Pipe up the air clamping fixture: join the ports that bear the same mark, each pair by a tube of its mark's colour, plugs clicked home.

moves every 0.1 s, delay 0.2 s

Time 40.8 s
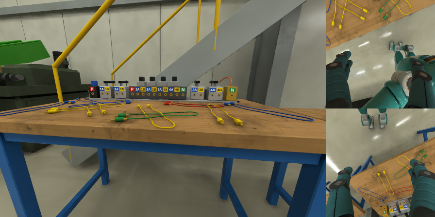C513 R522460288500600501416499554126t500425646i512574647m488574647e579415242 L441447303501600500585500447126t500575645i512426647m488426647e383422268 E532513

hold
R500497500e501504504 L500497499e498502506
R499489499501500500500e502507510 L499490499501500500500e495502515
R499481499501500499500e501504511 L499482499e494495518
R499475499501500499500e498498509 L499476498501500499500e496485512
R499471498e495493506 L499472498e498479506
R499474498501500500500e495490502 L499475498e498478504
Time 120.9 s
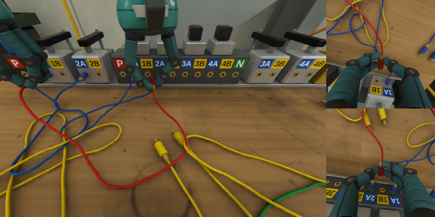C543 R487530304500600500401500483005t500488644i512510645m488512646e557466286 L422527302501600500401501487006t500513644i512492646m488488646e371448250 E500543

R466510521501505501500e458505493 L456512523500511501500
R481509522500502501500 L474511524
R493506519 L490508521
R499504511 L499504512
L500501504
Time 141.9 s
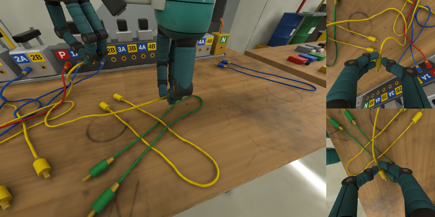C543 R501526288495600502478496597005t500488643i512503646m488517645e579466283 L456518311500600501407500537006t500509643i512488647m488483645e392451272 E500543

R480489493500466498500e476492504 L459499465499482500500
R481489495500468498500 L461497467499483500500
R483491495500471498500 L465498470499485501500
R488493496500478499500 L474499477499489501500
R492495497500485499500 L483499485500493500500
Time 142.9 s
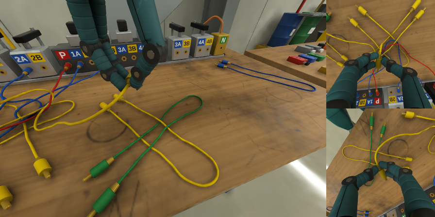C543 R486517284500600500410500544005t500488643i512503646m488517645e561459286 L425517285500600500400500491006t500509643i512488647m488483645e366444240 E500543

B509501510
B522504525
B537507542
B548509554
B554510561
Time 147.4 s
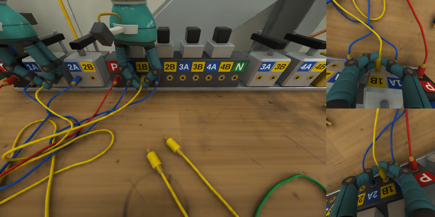C543 R485535312500600504408498539005t500488643i512503646m488517645e555469285 L423534314500600497400500491006t500509643i512488647m488483645e377456260 E500543

hold
Ri500478488m500481492
hold
hold
R500501502500500500500
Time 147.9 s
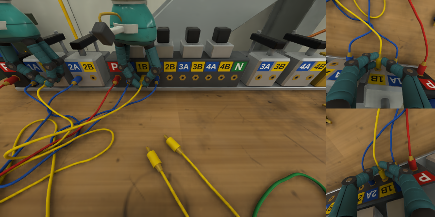C543 R485535313500600504407498538005t500488644i512503646m488516646e555469286 L423534315500600497400500491006t500509643i512488647m488483645e378457261 E500543

hold
hold
hold
R500501501500500500500
hold
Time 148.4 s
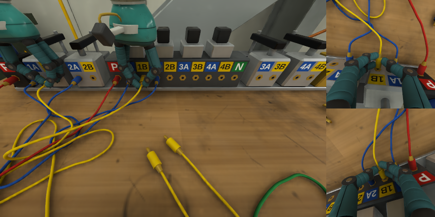C543 R485535313500600505407498537005t500487644i512503646m488516646e555469286 L423534315500600497400500492006t500509643i512488647m488483645e378457261 E500543

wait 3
Rt500520490i500484491m500485494
Rt500507497i500500497m500494498
Rt500495501i500513500m500502500
Rt500492502i500515501m500503501
Rt500491502i500515501
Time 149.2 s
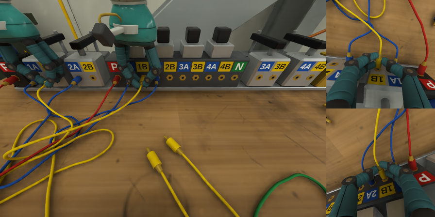C543 R485535313500600505407498537007t500487644i512506646m488517646e555469286 L423534315500600497400500492006t500509643i512488647m488483645e378457261 E500543

Ri500507501
Rt500499500i500503500
Ri500503501m500501500
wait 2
R500499506497489499500i500504501
R501498511496476499500
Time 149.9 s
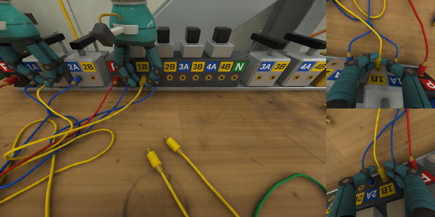C543 R485535313500600505407498537022t500479645i512517646m488519647e555469286 L423534315500600497400500492006t500509643i512488647m488483645e378457261 E500543

R501499510496471500500
R501500507497472500500t500504500i500497500m500496500
R500502503498482500500i500495500m500495500
Rt500504500i500494500m500495500
R500502501t500504500i500494500m500495500
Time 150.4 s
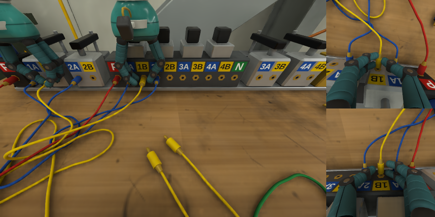C543 R486534316500600499400500494017t500482645i512518647m488516647e553469285 L423534315500600497400500492006t500509643i512488647m488483645e378457261 E500543

Rt500504500i500494500m500495500
Rt500504500i500497499m500495500
Rt500505498i500495498m500496498
Rt500516492i500487494m500488494
Rt500526486i500479490m500480490
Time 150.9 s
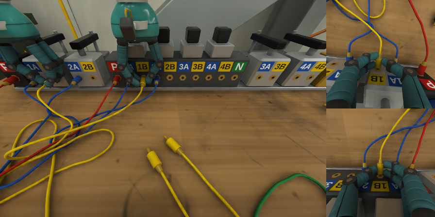C543 R486534316500600499400500494010t500485646i512514647m488512647e553469285 L423534315500600497400500492006t500509643i512488647m488483645e378457261 E500543

Rt500527484i500478489m500478489
Ri500478489
Rt500526485m500478489
hold
hold
hold
R500501502
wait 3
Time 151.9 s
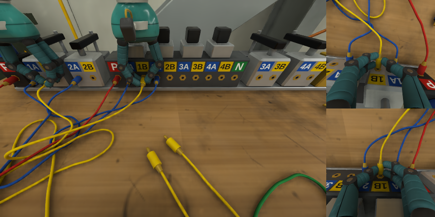C543 R486535316500600499400500494007t500488644i512513646m488511646e553469285 L423534315500600497400500492006t500509643i512488647m488483645e378457261 E500543

R500500502
hold
R499499504
R499500507
R500500508
R500499509
R500499511
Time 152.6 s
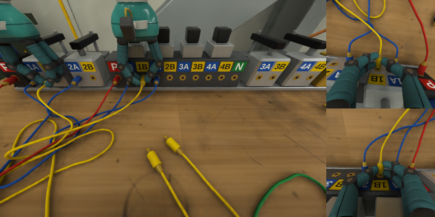C543 R486534317500600499400500494007t500488644i512513646m488511646e553469286 L423534315500600497400500492006t500509643i512488647m488483645e378457261 E500543

R500499512501500500500
R500499514
R500499516
R500498518
R500501502500501500500 L500502503500500500500
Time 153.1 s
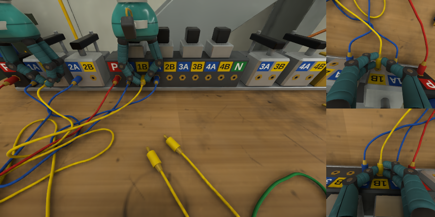C543 R486534318501600498400501492007t500487644i512513646m488511646e551469286 L423534316500600497400500491006t500509643i512488647m488483645e378457261 E500543

hold
hold
hold
hold
hold
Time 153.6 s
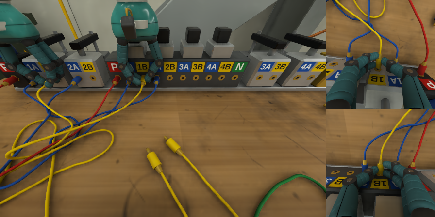C543 R486534317501600499400501491007t500487644i512512646m488511646e552469285 L423534315500600497400500492006t500509643i512488647m488483645e378457261 E500543

R500500502501502501500
R500500500
hold
hold
hold
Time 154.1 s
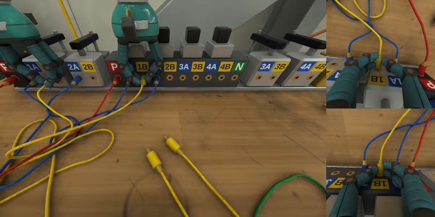C543 R486534317500600500400500493007t500488644i512512646m488511646e553469285 L423534315500600497400500492006t500509643i512488647m488483645e378457261 E500543

hold
hold
R500499499
hold
hold
L500500500500500500500
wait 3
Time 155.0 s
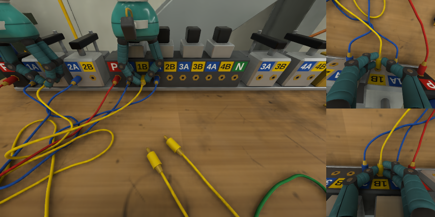C543 R486534317500600500400500493007t500488644i512512646m488511646e553469285 L423534315500600497400500492006t500509643i512488647m488483645e378456260 E500543

L500500500
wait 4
Lt500480489i500521490m500517494
Lt500493496i500509495m500509498
Lt500507501i500497499m500501501
Lt500511502i500493500m500498501
Lt500511502i500492500m500498501
hold
Lt500503500i500498500
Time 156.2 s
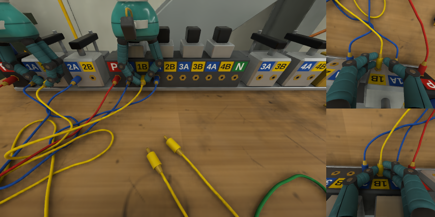C543 R486534317500600500400500493007t500488644i512512646m488511646e553469285 L423534315500600497400500492016t500517645i512484646m488482646e378456260 E500543

Lt500503501m500499500
hold
Lt500503501
hold
Lt500504501
hold
L500500500501506500500
L501500499503517500500t500503501m500501500
L501501499503517500500t500497501i500505500m500505500
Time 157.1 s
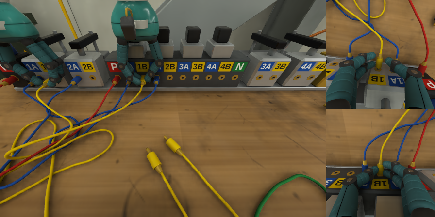C543 R486534317500600500400500493007t500488644i512512646m488511646e553469285 L423534315500600497400500493021t500519645i512481646m488481647e378456260 E500543

Lt500496500
L500501500500502499500t500495500i500505500m500505500
Lt500495500i500505500m500505500
Lt500495500i500505500m500505500
L500500500t500499500i500505500m500500499
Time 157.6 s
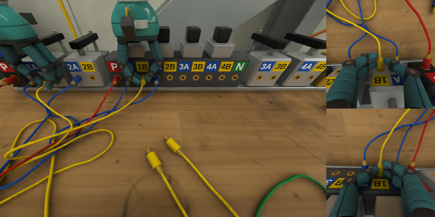C543 R486534317500600500400500493007t500488644i512512646m488511646e553469285 L424535315500600500401500511012t500515646i512486647m488485647e377456259 E500543

Lt500493497i500504498m500506497
Lt500482491i500512494m500515494
Lt500473485i500520490m500522490
Lt500472483i500521489m500523489
Lt500473484
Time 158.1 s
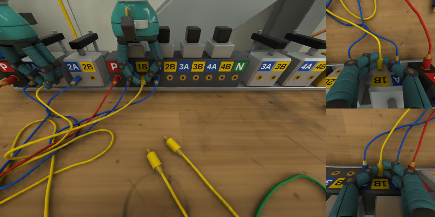C543 R486534317500600500400500493007t500488644i512512646m488511646e553469285 L423535315500600500401500511007t500512645i512489646m488487646e377457259 E500543

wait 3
L501499500
L501499501
L501499503
L501499505
L501499507
L501498509
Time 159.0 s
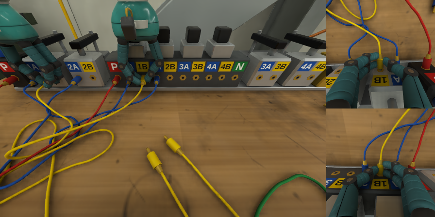C543 R486534317500600500400500493007t500488644i512512646m488511646e553469285 L424535315500600499401500511007t500512645i512489646m488487646e377457260 E500543

L501497511
L501497513502500500500
L501497515
L501498513
L501497515
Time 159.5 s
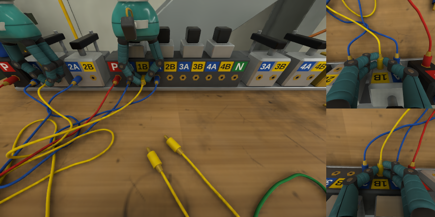C543 R486534317500600500400500493007t500488644i512512646m488511646e553469285 L424535317500600498401500510007t500512645i512489646m488487646e379457261 E500543

L501497518
R500501502 L500500501502500500500
hold
hold
hold
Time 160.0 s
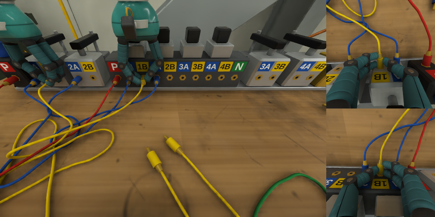C543 R486534317500600499400500493006t500488644i512512646m488511646e553469285 L424535316500600498401500510007t500512644i512488646m488487646e378457261 E500543

hold
hold
L501499500502501500500
L501499499
hold
hold
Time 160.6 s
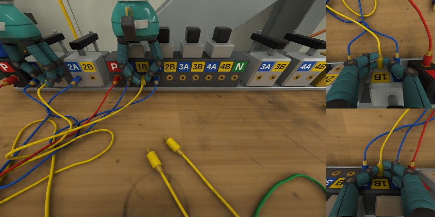C543 R486534317500600499400500493006t500488644i512512646m488511646e553469285 L424534316500600500401500511007t500512644i512488646m488487646e378457260 E500543

R500500500
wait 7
Rt500518491i500485493m500484492
Rt500505498i500495498m500495498
Rt500499500i500501500m500501500
Rt500498500i500502500m500502500
Rt500497500i500503500m500503500
Rt500497500i500504500m500504500
Rt500497500i500503500m500504500
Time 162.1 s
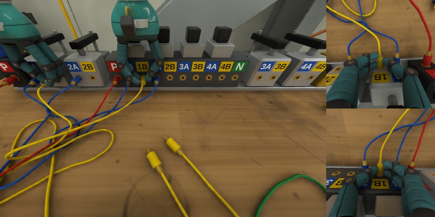C543 R486534317500600500400500493010t500486644i512514646m488513647e553469285 L424534316500600500401500511007t500512644i512489646m488487646e378457260 E500543

Rt500499500
Rm500503500
Rt500501500
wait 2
R500500497500499500500
R500501495t500502501i500496500m500498501
R500502496501499500500m500497501
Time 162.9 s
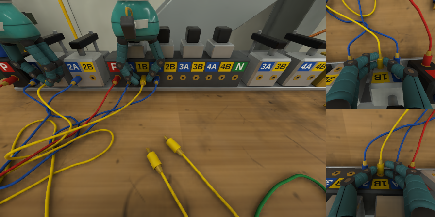C543 R486534316500600500400500493016t500483644i512518646m488516646e553469285 L424534316500600500401500511007t500512644i512489646m488487646e378457260 E500543

R500503499t500503501i500495500m500496501
Rt500499500i500495500m500495500
Ri500495500m500499500
Ri500495500
Rt500505498i500497498m500496498
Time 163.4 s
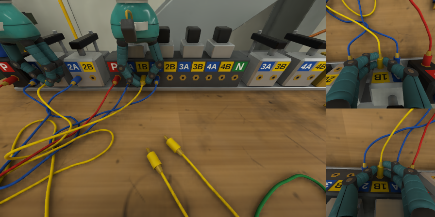C543 R486535315500600501400500492011t500484646i512511647m488512647e554469285 L424534316500600500401500511007t500512644i512489646m488487646e378457260 E500543

Rt500517493i500490495m500488495
Rt500526487i500483491m500480491
Rt500528485i500480490m500477489
hold
Ri500480490m500478489
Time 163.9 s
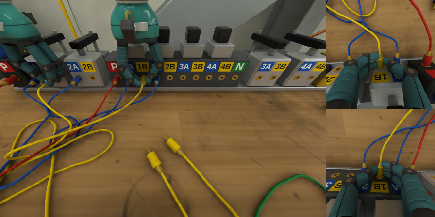C543 R486535315500600500400500492006t500487645i512510646m488511646e554470285 L424534316500600500401500511007t500512644i512489646m488487646e378457260 E500543

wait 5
R500499501
R500499503
R500499506
R500499508500500500500
R500499509 L501500499
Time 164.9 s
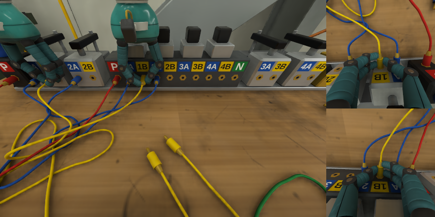C543 R486535316500600500400500492006t500487644i512510646m488511646e554470285 L424534316500600500401500511007t500512644i512489646m488487646e378457260 E500543

R500499510
R500499512
R500498514
R501498516
R501498518
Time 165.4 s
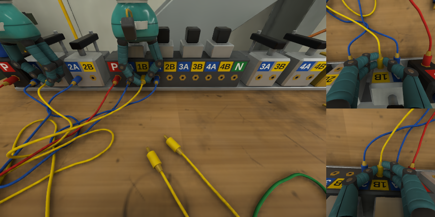C543 R485535317500600498400500491006t500487645i512510646m488511646e552470285 L424534317500600501401500511007t500512644i512489646m488488646e378457261 E500543

R500501501501500500500 L500501502500500500500
R500500501502501500500
hold
hold
hold
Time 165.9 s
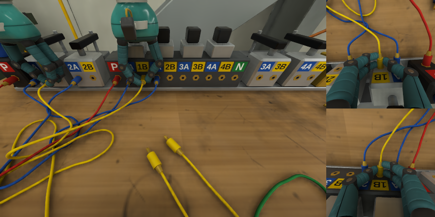C543 R486535316501600498400501492006t500487645i512510646m488511646e552470285 L424535316500600500401500511007t500512644i512489646m488487646e378457260 E500543

hold
R500500501502500501500
R500500500
R500500500
hold
hold
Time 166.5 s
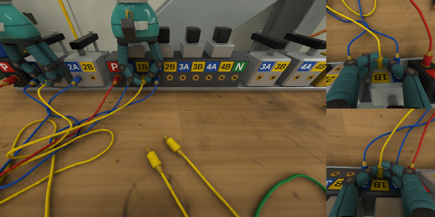C543 R486535316500600500400500492006t500487644i512510646m488511646e553470285 L424535317500600501401500511007t500512644i512489646m488487646e378457260 E500543

L500500500500500500500
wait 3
Rt500525486i500481491m500479490 Lt500475486i500520491m500521490
Rt500515492i500490495m500488494 Lt500485492i500511495m500513494
Rt500502499i500502499m500501499 Lt500500499i500500499m500501499
Rt500495501i500508501m500507500 Lt500507501i500494501m500495500
Rt500494501i500508501m500507500 Lt500507501i500493501m500494500
Rt500494501i500507501m500506501 Lt500507501i500494501
Rt500497500i500503500m500506501 Lt500503500i500497500m500498500
Rt500499500 Lt500501500
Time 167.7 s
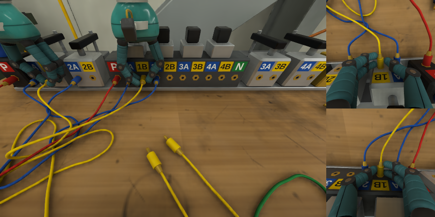C543 R486534316500600500400500492015t500483645i512516646m488515646e553470285 L424534316500600500401500511016t500517645i512484646m488484646e378457260 E500543

R500499499m500506501 L500499500t500499500i500501500
R500495498m500507502 L500495499
R500489496t500497501i500502501m500509502 L500488497t500502500i500498500m500498500
R500481493i500502500 L500479493
R501473486t500498500m500500499 L501473485
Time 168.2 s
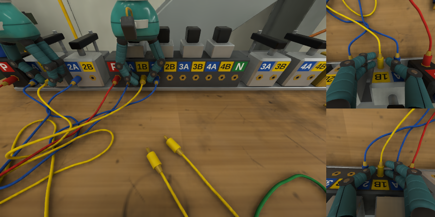C543 R486533316500600500400500492021t500481645i512519646m488519646e554469285 L424534316500600500401500511020t500519645i512482647m488482646e378457260 E500543

R503467472i500501500m500497499 L503468470
R511469463499498499500 L513469461500498500500
R531480464499491499500 L534481464500491500500
R549492471500483500500e553494494 L552493472499483500500e515497519
R559499477499474500500e560496489 L561499479499474500500e526500532
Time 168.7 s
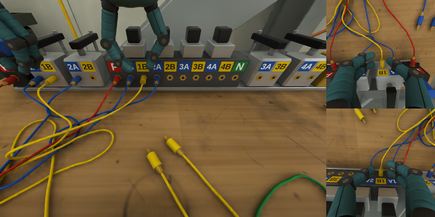C543 R487519304500600500400500490026t500478645i512520647m488522646e560462286 L426519304500600501400500509025t500522645i512480647m488480646e373449253 E500543

R559500481499468500500 L561500483500468500500
R555501482499468500500 L557501484500467500500
R547501485499472500500 L549500485500471499500
R534501489499479499500 L536500489500479499500
R521500493499487499500 L522500494500487500500
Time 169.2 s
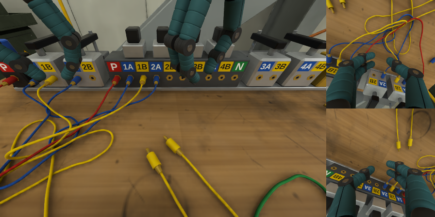C543 R516517291499600501416500446025t500478645i512521647m488521646e590461278 L457517292499600501407500462025t500522645i512480647m488480646e387450268 E500543

R509500497500494499500 L509500498500493500500
hold
hold
hold
B500499499
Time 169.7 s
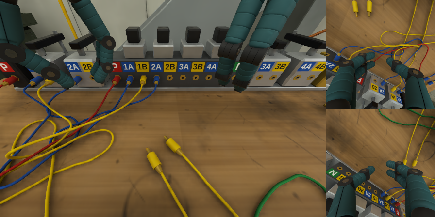C543 R527517287500600500430500428025t500478645i512521647m488521646e600460273 L468517288499600501418500442025t500522645i512480647m488480646e395451274 E500543

B500496496
B500491492
B499485487
B499480482
B499475477
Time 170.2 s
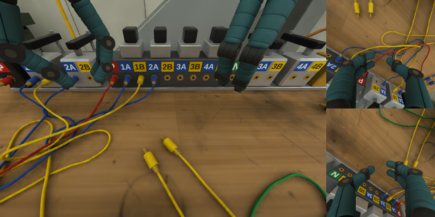C543 R527517287501600500430501429025t500478645i512521647m488521646e602460272 L468518288500600501418500443025t500522645i512480647m488480646e397451275 E500543

B498471474
B498468471
B498467469
B498465468
B498465467
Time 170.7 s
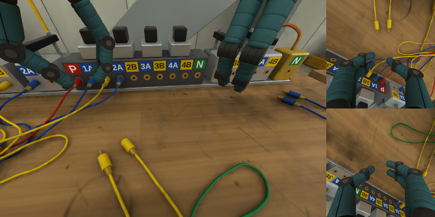C543 R527517287501600500430500429025t500478645i512521647m488521646e600460273 L468518288500600500418500443025t500522645i512480647m488480646e395451274 E500543

L500500500 B498465468
B497466469
B498468471
B498471473
B498475477
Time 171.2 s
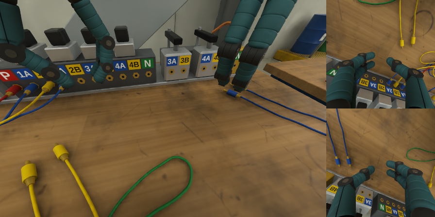C543 R527517287500600500430500429025t500478645i512521647m488521646e600460273 L468517288500600500418500443025t500522645i512480647m488480646e395451274 E500543

B499479481
B500484485
B500489489
hold
hold
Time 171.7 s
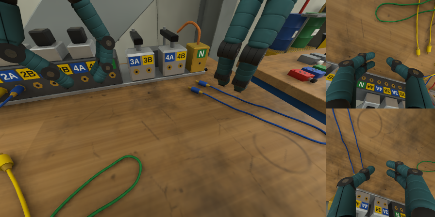C543 R527517287500600500430500428025t500478645i512521647m488521646e599460273 L468517288499600501418500443025t500522645i512480647m488480646e395451274 E500543

hold
hold
hold
R501500502
R500501511500499500500 L501500502500498500500
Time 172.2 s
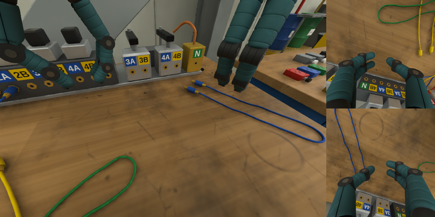C543 R527517287501600500430500429025t500478645i512521647m488521646e600460273 L468518288500600501418500443025t500522645i512480647m488480646e395451274 E500543

R500503523 L502500503500496500500
R501506538500498500500 L504500505500494500500
R501508550500496501500 L506500507500492500500
R501510555500496501500 L507500508500491500500
R501513555500497500500 L506500508500491500500
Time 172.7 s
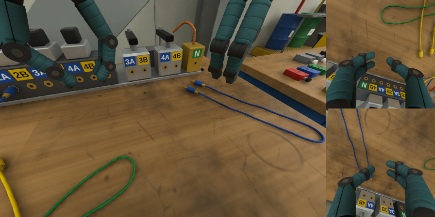C543 R527519297501600500431500427025t500478645i512521647m488521646e598461274 L469517290500600501421500438025t500522645i512480647m488480646e396451275 E500543

R500522547501498500500 L506499508500491500500
R500530537 L506499507500492500500
R501528524501499500500 L504500505500494499500
R500520513 L503500503500496499500
R500511505 L501500501500498500500
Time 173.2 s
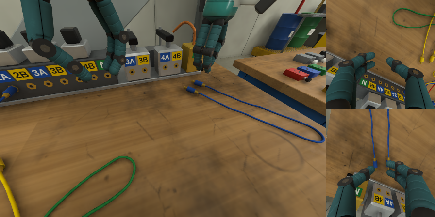C543 R528530325500600499435499424025t500478645i512521647m488521646e586469279 L473517294500600500434500425025t500522645i512480647m488480646e400451277 E500543

R500504501
L500500500
hold
hold
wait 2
R499499500
